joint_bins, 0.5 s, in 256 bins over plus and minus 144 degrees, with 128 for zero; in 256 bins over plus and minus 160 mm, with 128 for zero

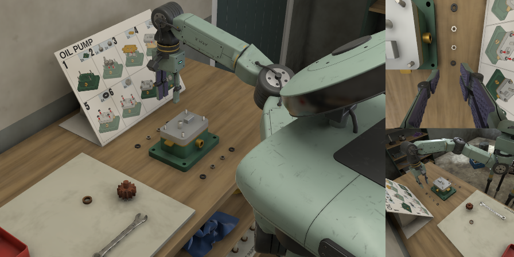R joints 51 113 -85 63 -71 105 -87, 804 -171 115, -1 1 -100, 98 22 -1, 39. Torso joints 582. Base. Camera -154 598 848, 61 -55 -57, -67 -75 1

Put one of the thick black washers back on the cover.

129 124 126 132 125 123 129 56 128 128 128 128
